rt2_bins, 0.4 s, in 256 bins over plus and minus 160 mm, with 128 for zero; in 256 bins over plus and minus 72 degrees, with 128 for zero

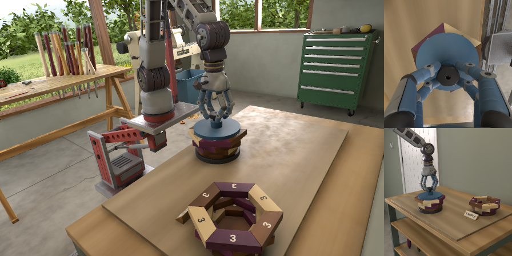R 739 -131 157, -1 0 -100, -100 6 1, 27, tips 19 -21 147, 18 22 146, -18 22 146, -18 -23 146. Base. Camera 1175 -736 472, -61 67 -43, 76 64 -8

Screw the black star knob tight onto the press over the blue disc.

0 128 129 128 129 128 177 181 128 124 128 128 132 128 128 132 128 128 124 128 128 128 128
